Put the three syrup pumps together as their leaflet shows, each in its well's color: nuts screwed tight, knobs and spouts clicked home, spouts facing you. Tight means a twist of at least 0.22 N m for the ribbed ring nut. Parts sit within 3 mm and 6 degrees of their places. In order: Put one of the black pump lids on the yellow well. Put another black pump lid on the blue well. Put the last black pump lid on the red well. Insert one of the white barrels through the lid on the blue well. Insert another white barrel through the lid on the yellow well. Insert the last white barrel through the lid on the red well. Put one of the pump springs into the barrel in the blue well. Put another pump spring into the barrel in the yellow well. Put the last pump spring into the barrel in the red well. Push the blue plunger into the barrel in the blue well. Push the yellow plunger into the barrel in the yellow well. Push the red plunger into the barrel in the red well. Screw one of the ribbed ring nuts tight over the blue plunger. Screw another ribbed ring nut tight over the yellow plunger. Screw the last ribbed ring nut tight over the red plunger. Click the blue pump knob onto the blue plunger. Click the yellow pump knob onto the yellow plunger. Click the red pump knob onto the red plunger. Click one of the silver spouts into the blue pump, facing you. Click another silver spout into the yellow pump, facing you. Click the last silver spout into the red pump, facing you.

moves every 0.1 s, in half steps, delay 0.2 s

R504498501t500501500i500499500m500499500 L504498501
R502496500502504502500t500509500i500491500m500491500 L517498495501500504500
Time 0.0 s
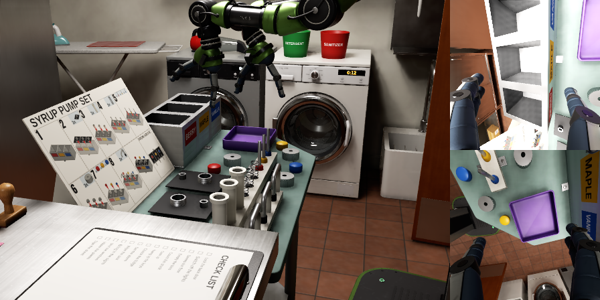C520 R522585624500600500410500544126t500425646i512574647m488574647e590507638 L471582616457588521579548461126t500575645i512426647m488426647e559520573

R496494501507510505500t500512500i500488500m500488500 L537498486504500511500
R489494502513520508500t500511499i500489499m500489499 L570496470509500518500
R485496503516532511500t500510499i500490499m500490499 L602488455512502525500
R481496503520540514500t500511500i500489500m500489500 L626476444513502527500
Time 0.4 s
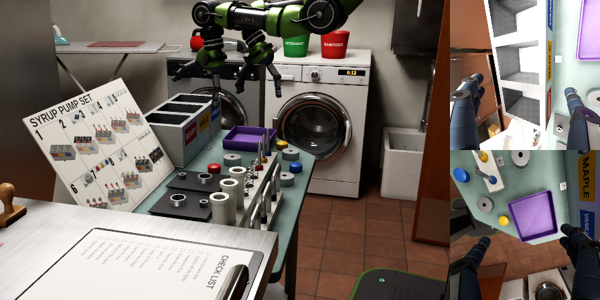C520 R521585624499600502412498547111t500435646i512563647m488563647e590507638 L473582615455586522577550462126t500575645i512426647m488426647e561522572

R479496502520544514500t500512500i500488500m500488500 L637462440513502529500
R477494502520546514500t500512500i500488500m500488500 L637452438513500527500
R504500503499502496500t500499500i500502500m500502500 L500494502502500502500
Rt500495500 L502500500500500502500
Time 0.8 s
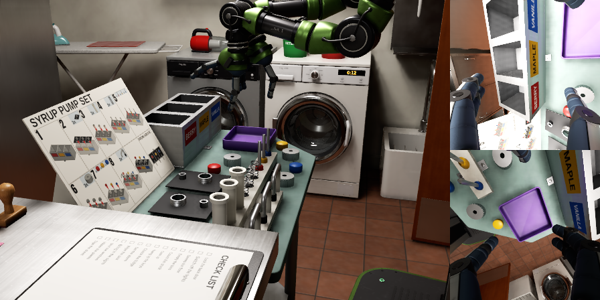C520 R519584624493599510419489558084t500449645i512550647m488550647e593511637 L486580609447580527572560464126t500575645i512426647m488426647e580535562

R504498501500500498500
L504496499
hold
R506498499t500504500i500496500m500496500 L503496496500498502500
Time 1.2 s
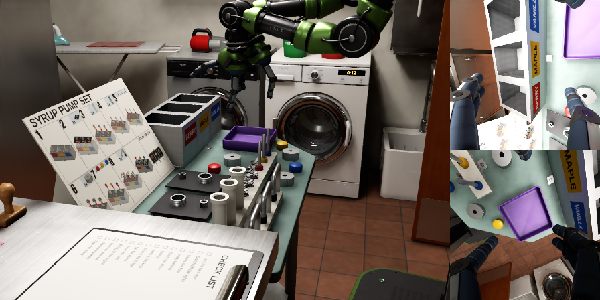C520 R518585625495599509419491558090t500446646i512553647m488553647e592509637 L485581609446580527572560464126t500575645i512426647m488426647e580535562

Rt500512500i500488500m500488500 L489494484500494502500
Rt500512500i500488500m500488500 L472492462500490502500
Rt500512500i500488500m500488500 L452492430500484500500
Rt500512500i500488500m500488500 L443492402500478500500
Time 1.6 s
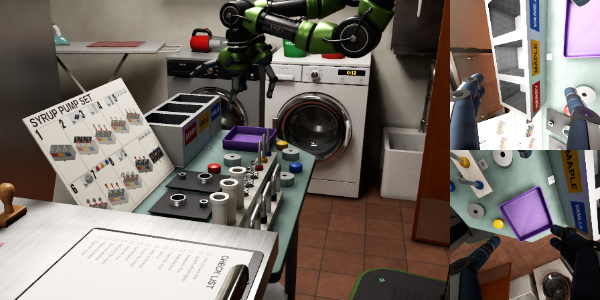C520 R519585625495599510419490558076t500453646i512546647m488546647e592510637 L485580608446580526572560465126t500575645i512426647m488426647e580536562

Rt500506500i500495500m500495500 L465490380501474504500
R504496501500502500500t500522495i500483497m500483497 L501488370502474511500
R502494500504508503500t500504499i500497499m500497499 L546482372503476515500
R498490502505514505500t500519495i500484497m500484497 L577474380505478517500
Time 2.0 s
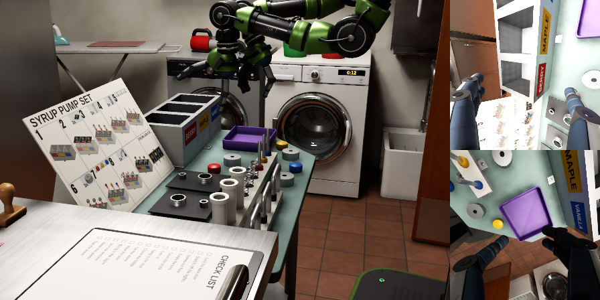C520 R519585625495599510419490558052t500465645i512535647m488535647e592509637 L477579593442579520575561473126t500575645i512426647m488426647e577535559

R492490501511526508500t500492502i500504501m500504501 L601468392503482517500
R486492501512536510500 L615468405503484515500
R484494501514542513500 L629480430
R482494499514546513500 L639492452
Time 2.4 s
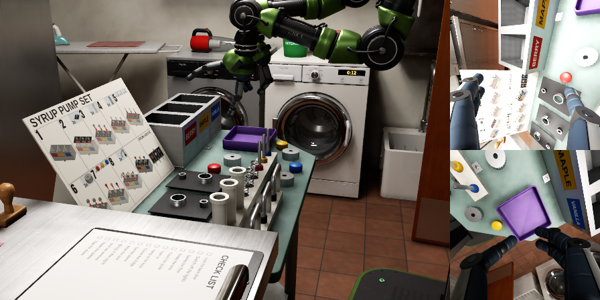C520 R518584625494599514425486564034t500475644i512526645m488526645e593510637 L488575574434573515572568483126t500575645i512426647m488426647e592541550

R484492497512548512500 L647504472498500498500
R485490495512548512500 L651510485499504496500
R487490494510550512500 L652514491497506491500
R489490492508550512500 L652518493496508489500
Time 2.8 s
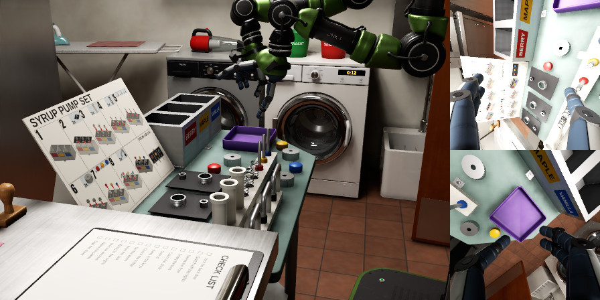C520 R514583625492597523444477579047t500467645i512532646m488532646e594512636 L509574566432572514570570486126t500575645i512426647m488426647e614544545

R490490488504550513500 L649526495497510485500
R490488486502550513500 L649534497495512481500
R491488482500550512500 L647540494494512479500
R493488481498550510500 L646542492492514476500
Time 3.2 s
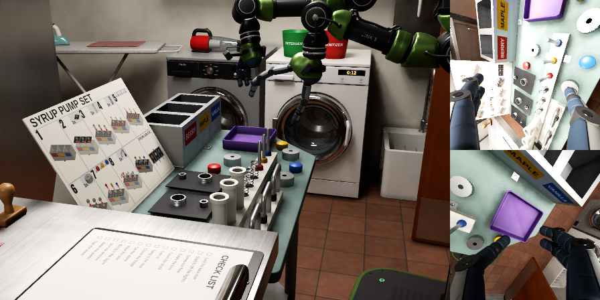C520 R512582623493596529468471590047t500467645i512532646m488532646e595513634 L532578565437576515574565481126t500575645i512426647m488426647e634542540

R494488479496550509500 L647540488492514476500
R494488477494550509500 L645536484492514474500
R494486475492548509500 L646532478492514474500
R495486471490548508500 L647526474491514474500
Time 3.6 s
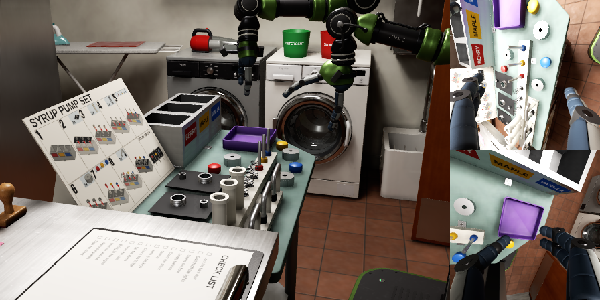C520 R511580620496595530495470595047t500467645i512532646m488532646e597515633 L555584564448584516579555474126t500575645i512426647m488426647e650537533

R494484468488548508500 L646522468491514474500
R494484466486548508500 L645516461489514474500
R494484464484548509500 L644510455488516475500
R495484462482548509500 L641504452488514475500
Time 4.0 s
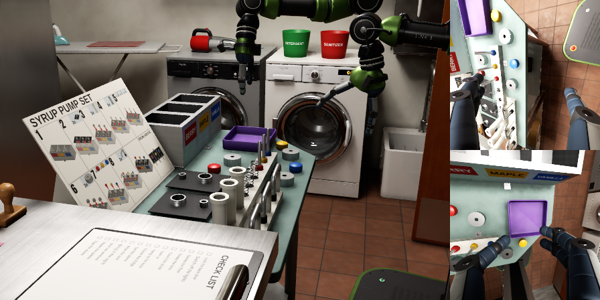C520 R509578616500597525521475594047t500467645i512532646m488532646e598516632 L578589560461591516584542465126t500575645i512426647m488426647e663529525

R495482460481548507500 L622498455490514478500
R493480458479546506500 L597496461491510482500
R492478456477546506500 L562496475
R492478456477544506500
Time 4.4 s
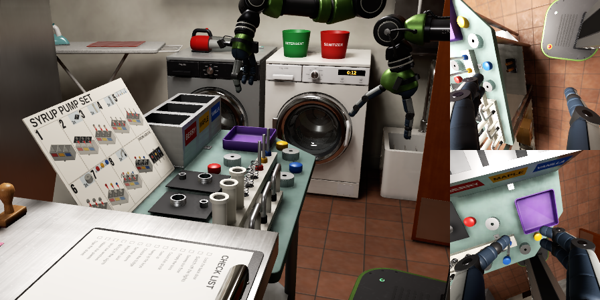C520 R508576609501599516546485587047t500467645i512532646m488532646e600518632 L599590553474596513585529457126t500575645i512426647m488426647e673519515

R493480460479538506500
R496482469483528505500
R498488479487518504500
hold
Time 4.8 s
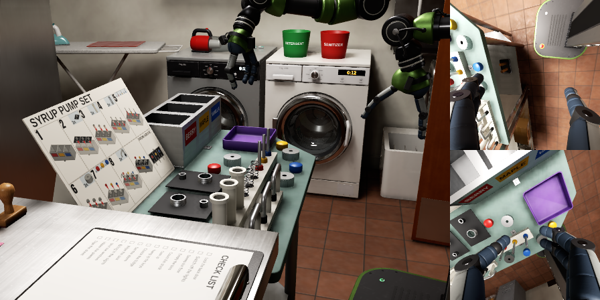C520 R507573602501600504565496576047t500467645i512532646m488532646e602519631 L604590550477597511585525455126t500575645i512426647m488426647e676514511

hold
hold
R504498501500500500500
hold
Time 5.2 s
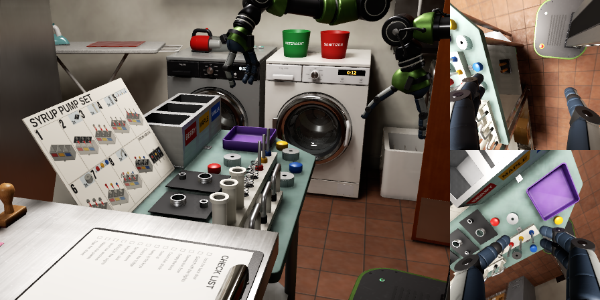C520 R506572600500600500569500572047t500467645i512532646m488532646e603520631 L604590550478597511586525455126t500575645i512426647m488426647e676514511

hold
hold
R506498503 L504498501
R506496503 L506498501
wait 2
L504500503
hold
